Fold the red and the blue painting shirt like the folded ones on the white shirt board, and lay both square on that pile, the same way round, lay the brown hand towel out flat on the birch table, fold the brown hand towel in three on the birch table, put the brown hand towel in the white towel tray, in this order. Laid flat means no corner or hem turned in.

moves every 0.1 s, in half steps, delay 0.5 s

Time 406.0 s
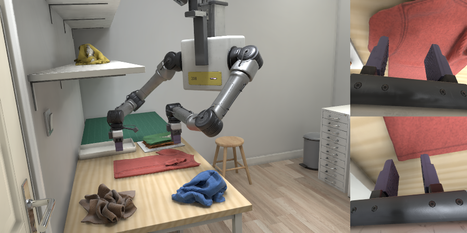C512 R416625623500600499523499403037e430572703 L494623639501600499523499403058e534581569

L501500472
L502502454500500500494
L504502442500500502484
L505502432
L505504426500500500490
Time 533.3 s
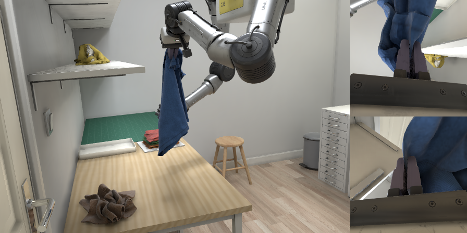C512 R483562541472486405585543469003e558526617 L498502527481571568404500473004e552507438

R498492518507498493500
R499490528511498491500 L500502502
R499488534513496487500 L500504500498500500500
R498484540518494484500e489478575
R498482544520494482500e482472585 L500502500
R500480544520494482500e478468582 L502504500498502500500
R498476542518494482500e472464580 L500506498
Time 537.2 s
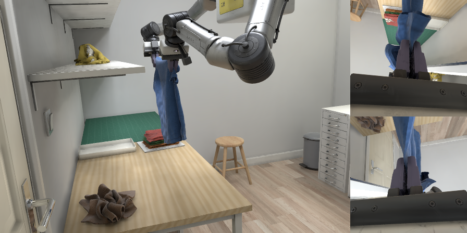C512 R477514595513588455596500527003e516459683 L497515524485582555404500473004e551507438

hold
hold
hold
hold
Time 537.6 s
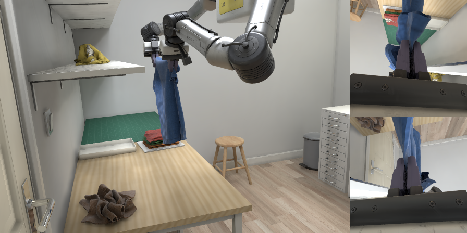C512 R477514595512588455596500527003e516459683 L497515524485582555404500473004e551507438

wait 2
R503496490 L500510500502500500500
R506490478 L500524500504500502500
R509486465 L500538502506502503500
R512482457498500500500 L500548504508500503500
R515478449 L498554504510500503500
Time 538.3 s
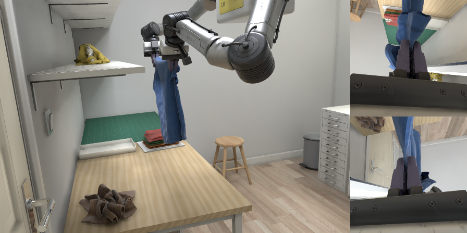C512 R477514595513588455596500527003e516459683 L497515524485582555404500473004e551507438

R515476445498500500500 L498562504510500503500
R516474443 L498564504510500503500
R515474445498498498500 L500562504510500503500
R515476447496498498500 L500558504508500503500
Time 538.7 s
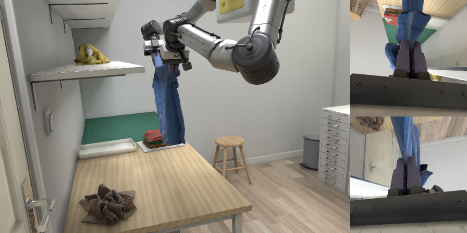C512 R479512591513588455596500527003e514462681 L497520524484580557403500474004e554508438

R513478453 L498552504508500503500
R511484465 L500540504506500503500
R507488475 L500528502504500502500
R503494486 L500514500
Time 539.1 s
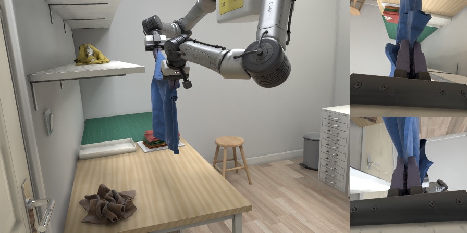C512 R482507579512588453596500526003e509471675 L496533525483576563404500474004e561511439

hold
hold
L500500500500500500536
hold
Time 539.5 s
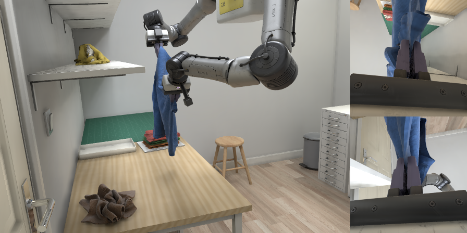C512 R485502569513587452596500527003e503477667 L496544526481571567404500474004e566513440

hold
hold
hold
hold
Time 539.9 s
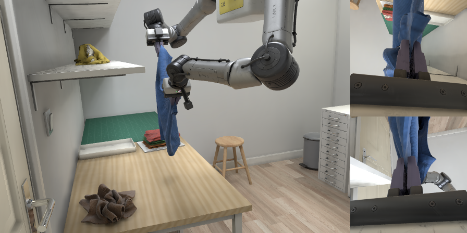C512 R485501567513587452596500527003e502479666 L496546526481571568404499474004e566513440

hold
hold
hold
hold
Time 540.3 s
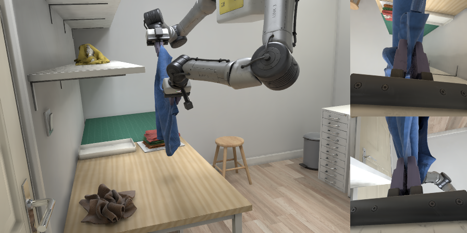C512 R485501567513587452596500527003e502479666 L496546526481571568404499473014e566513441

L505494488502498500506e513500495
L510490477502496500517
L520486464504494500500
L522484456506492501531
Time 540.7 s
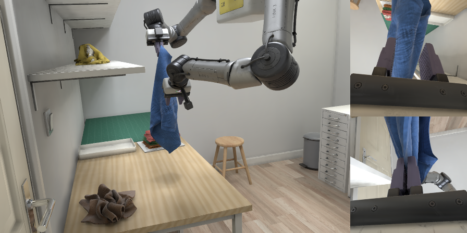C512 R485501567514587452596500527003e502479666 L496546526481571568404499474040e566513440

L529488451506490501500
L533494451506488501527
L537502451506486501500
L539510454504486502514
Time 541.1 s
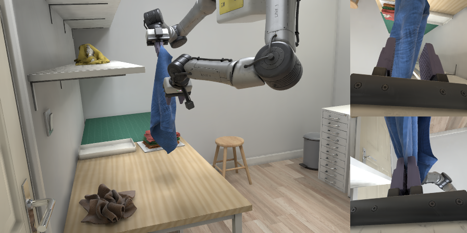C512 R485501567514587452596500527003e502479666 L498545524480570568404499472040e569513439

L538518456504484502500
L540526458504484502506
L542534460504484502500
L544540464504484502504
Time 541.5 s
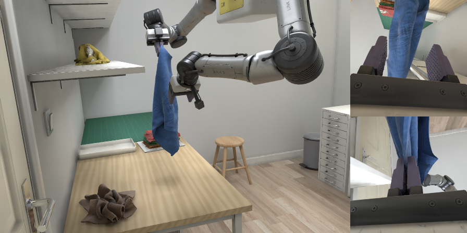C512 R485501567514587452596500527003e502479666 L503543513474567570406500465067e579508430

L541546470504486500500
L539546474502488500500
L530538481502490502500
L523530488502492500500
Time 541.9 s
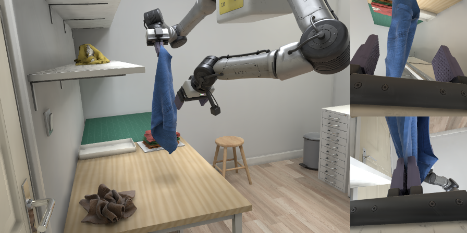C512 R485501567514587452596500527003e502479666 L512546503465564568411500454087e593502424

L511516493500496500500
L502504498
hold
hold
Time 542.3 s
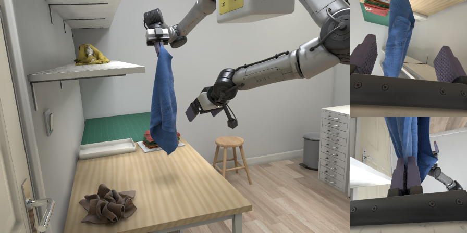C512 R485501567513587452596500527003e502479666 L521556496457562565417501445091e603497421

hold
L500500500
hold
hold
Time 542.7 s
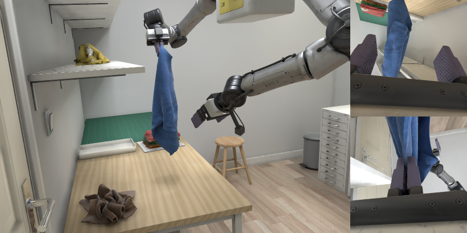C512 R485501567513587452596500527003e502479666 L524560494454562564419500442091e605496421

hold
hold
hold
hold
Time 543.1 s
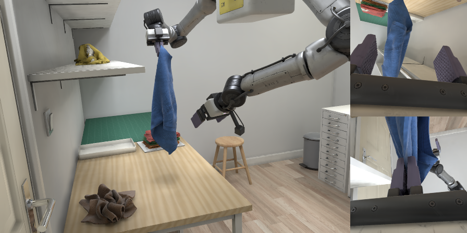C512 R485501567513587452596500527003e502479666 L524560494455562564419500442091e605497421

hold
hold
hold
hold
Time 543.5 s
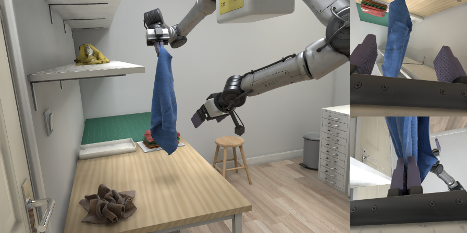C512 R485501567514587452596500527003e502479666 L524560494455562564419500442091e605497421

hold
hold
hold
hold
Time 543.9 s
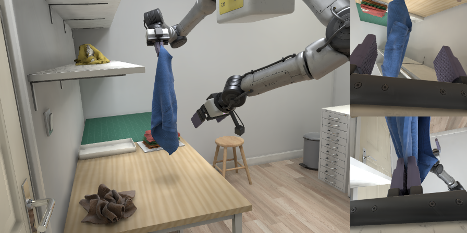C512 R485501567513587452596500527003e502479666 L524560494455562564419500442091e605497421

hold
hold
hold
hold
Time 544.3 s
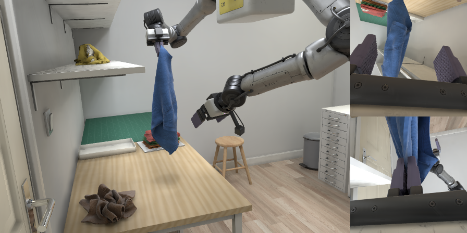C512 R485501567513587452596500527003e502479666 L524560494455562564419500442091e605497421

hold
hold
hold
hold
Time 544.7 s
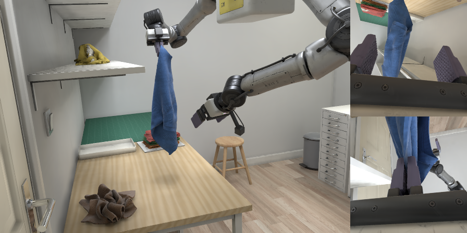C512 R485501567513587452596500527003e502479666 L524560494455562564419500442091e605497421

hold
hold
hold
hold
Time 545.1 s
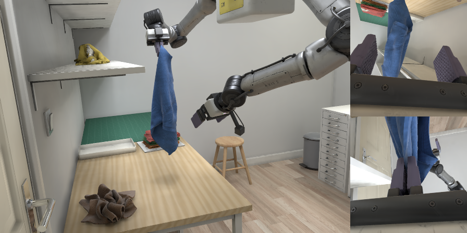C512 R485501567513587452596500527003e502479666 L524560494455562564419500442091e605497421

hold
hold
Le478486482
Le459476468
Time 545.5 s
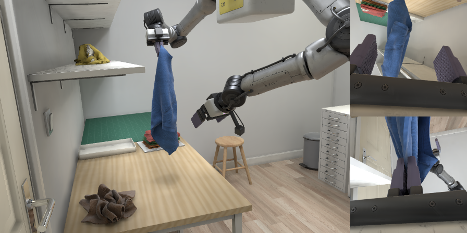C512 R485501567513587452596500527003e502479666 L524560494455562564419500442091e605497421

Le459476468
Le462480474
Le464482478
Le468482481
Le471484485
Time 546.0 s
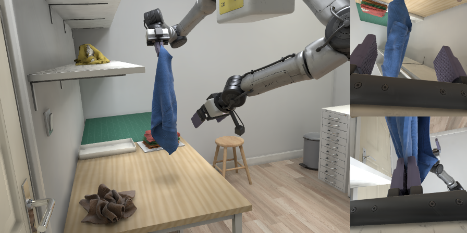C512 R485501567514587452596500527003e502479666 L525560495455562564419500442091e603495420

Le473486487
Le475488488
Le477490490
Le479490492
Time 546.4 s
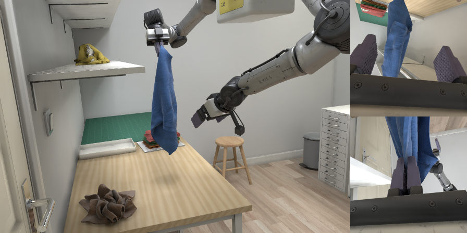C512 R485501567513587452596500527003e502479666 L524560494454562564419500442091e595491414

Le481490492
Le480492494
Le482492494
R500502498500504500500 L502500502500498500500
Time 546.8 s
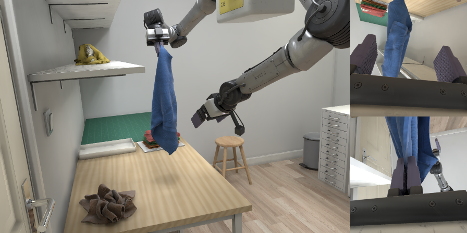C512 R485502567514587452596500527003e502479666 L524560494454562564419500442091e589488411

R500506496500508500500 L504502504500496500500
R503508494500510500500 L507504511500494500500
R501510490500514500500 L505504513500492500500
R501514488500518500500 L506504517502490500500
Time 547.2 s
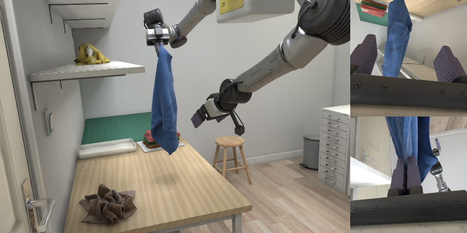C512 R485501567513587452596500527003e502479666 L524560494454562564418500442091e585486409

R499516488500522500500 L508506517500488500500
R501516488500522500500 L510506517500488500500
R501516486500522500500 L508506517500488500500
R501516488502522500500 L508506519500488500500e532524525
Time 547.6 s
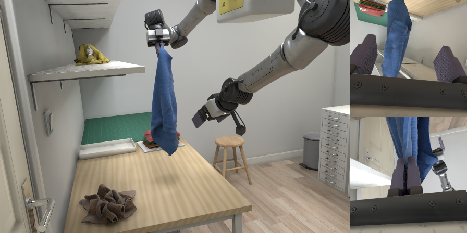C512 R485503566511587452598500522003e503480665 L525560495453562563420500440091e586487410

R501516488502522500500 L508504519500486500500e532524527
R501514488500522500500 L506504519500486500500e533522529
R501514490500524500500 L506504519500488500500e533522533
R499514490500524500500 L506506519500488500500
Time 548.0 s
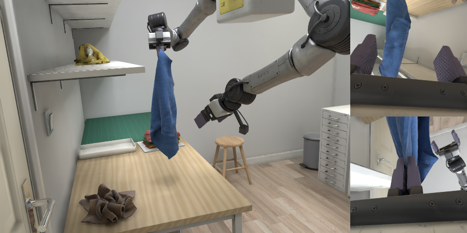C512 R485506564504587451600500507003e504483664 L527561499448561559425500434091e594493415

R499512488500522500500 L508506519500488500500
R501510490502522500500 L506504519500488500500
R501510490502522500500 L506504519500488500500
R501510490500522500500 L506504521500488500500
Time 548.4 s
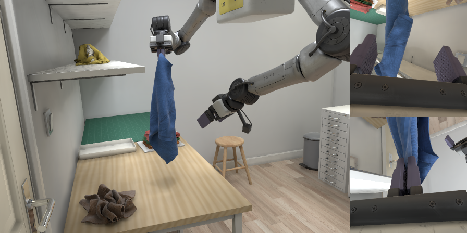C512 R486509561495587451600500490003e506488661 L529562503442562554432501426091e601498421

R501510492500522500500 L506504521500488500500
R501508492502522500500 L504504518500488500500
R499506492502522500500 L504504518500488500500
R501506492500522500500 L504504520500486502500
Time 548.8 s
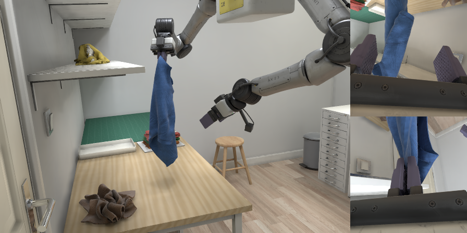C512 R486512559487588454596500473003e508493657 L530563507438562548439501421091e608502429

R501506492500522498500 L504504520500486502500
R501504492500522498500 L504504520500486502500
R499504492498522500500 L502502518500486502500
R501504494498522500500 L504504522500486500500
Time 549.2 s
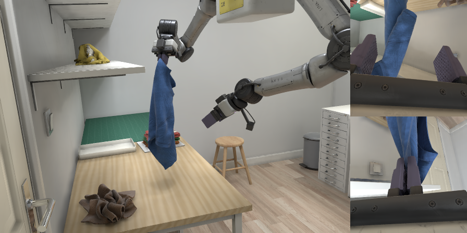C512 R486514557479588457590500457003e509498653 L531564512434562542447501415091e615506438

R501504492500524500500 L504504520500486500500
R501504492500524498500 L500502520500486502500
R501506494498522498500 L504502520500488502500
R501504494500522500500 L504504522502488502500
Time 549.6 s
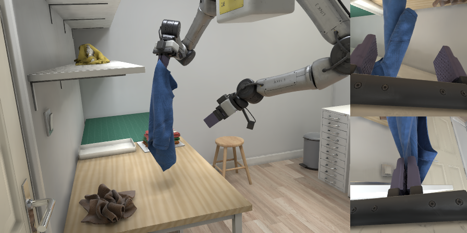C512 R486516555473588461582499443003e511503648 L532565516429561535456500410091e622509449

R501504492500522500500 L502504520502486502500
R501504494500522498500 L502502520500486502500
R500504496498522498500 L502502522500486500500
R501502494498522500500 L502504522500486500500e514496562
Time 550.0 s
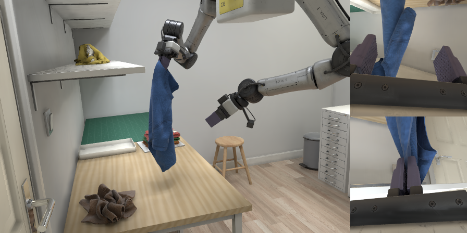C512 R486517553468588466570498429003e514507643 L533566520425560527466500406091e629511461

R501502494500522500500 L500504522500486502500e514494564
R500502496500522500500 L500502522500486502500e515492570
R500502496500522500500 L502502522500486500500e515488572
R500502496500522498500 L502502524500488500500e511486569
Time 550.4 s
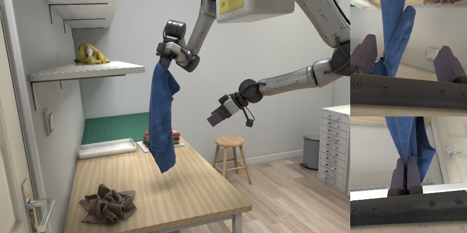C512 R486518552463589472558498418003e516511638 L533567525422559520475500403091e634511475

R500502496500522498500 L500502522500488502500e506486565
R500502496498520500500 L500502522502488502500e504486561
R500500496498520500500 L500502520502488500500e502484560
R500500498500516500500 L500502516500490500500e501484550
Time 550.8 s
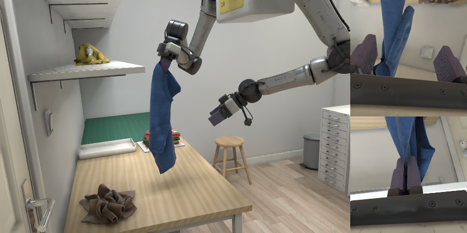C512 R486518551459588477543497410003e519515632 L534567530420558512486500401091e638510490

R500500498500510500500 L501502512500492502500e498488536
R500500498500506500500 Le500494520
L500500502
hold
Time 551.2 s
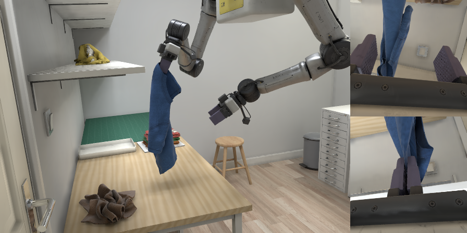C512 R486519550457589484528496404003e521518627 L534568535418558504495500400091e640507504

hold
hold
hold
hold
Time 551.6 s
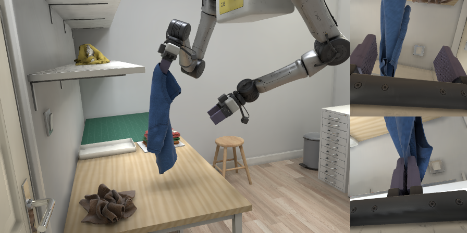C512 R486519549456589488519496402003e522519624 L534568538418557500501500400091e640504513

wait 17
L498500500500500500497
L488502501500498504500
L478508502499496510500
L463516504498496516488
L453520505498496522477
L443520505497494528500
L439522504497492530481
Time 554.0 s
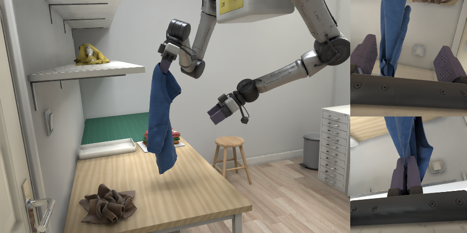C512 R486519549456589488519496402003e522519624 L534568538418557500501501400091e640504513

L437522506497492530500
L439522506499494530484
L443522505499494528500
L451520503498494524493
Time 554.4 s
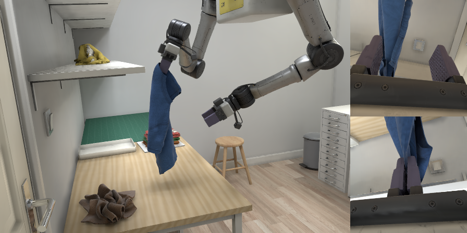C512 R486519549456589488519496402003e522519624 L526571539412547497504500400071e632510512

L461514504498496520500
L474510503499498514500
L486506501
hold
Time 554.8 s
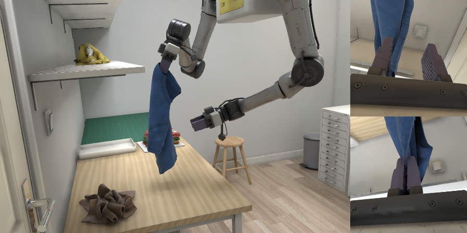C512 R486519549456589488519496402003e522519624 L513576540404525491509499400043e612522502

hold
L500500500500500500500
hold
hold
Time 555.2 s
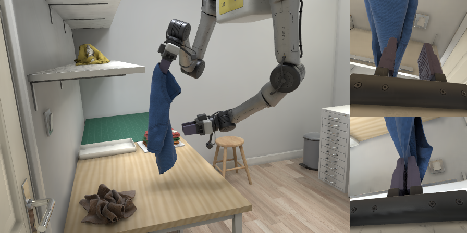C512 R486519549456589488519496402003e522519624 L504579541401509487513499401036e596525502

L498504498
L495508493
L489510489
L485514487
L481516486
L479516486502500500500
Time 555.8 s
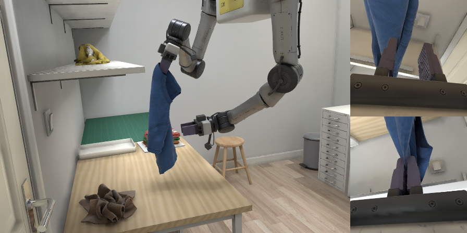C512 R486519549456589488519496402003e522519624 L503580541401509487513499401036e596525502

L479516488
L477514490
L475512492
L475512492
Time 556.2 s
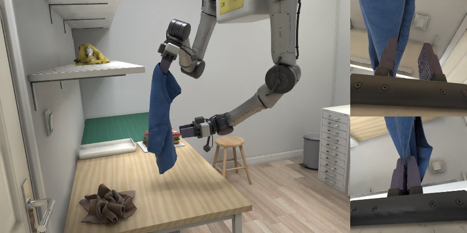C512 R486519549456589488519496402003e522519624 L501582539401509487513499401036e593526501

L473512493
L470510495
L472506503
L477502510500500500500
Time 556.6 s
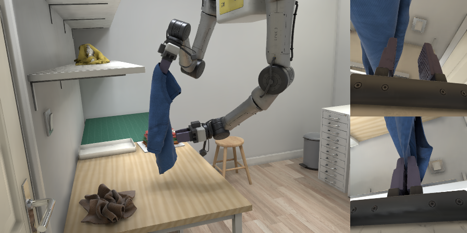C512 R486519549456589488519496402003e522519624 L497586536401509487513500401036e586526501

L477498512
L475496508e480494518
L472492501
L470486497
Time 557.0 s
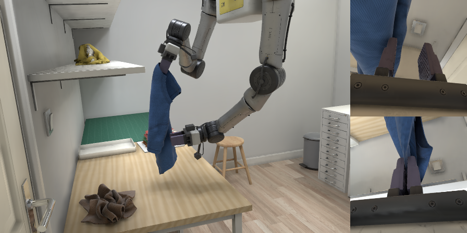C512 R486519549456589488519496402003e522519624 L490588535401509487513500401036e579526502

L478482496
L490482499
L500480502
L504474500
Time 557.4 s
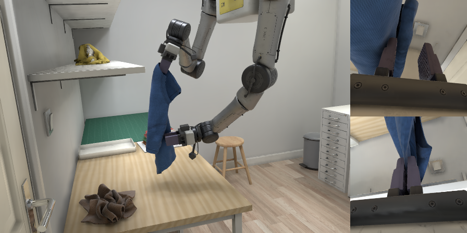C512 R486519549456589488519496402003e522519624 L485588537401509487513500401036e573525505

L506472501
L510474503
L510478503
L510484501
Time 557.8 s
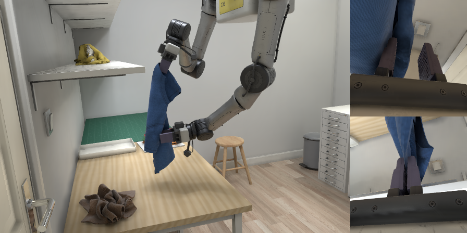C512 R486519549456589488519496402003e522519624 L480584536401509487513500401036e573525505

L504492500
hold
hold
hold
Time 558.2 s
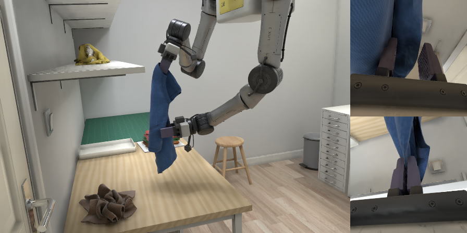C512 R486519549456589488519496402003e522519624 L481579537401509487513500401036e580526503

hold
hold
L498498502500500500488
L496498502500500500476
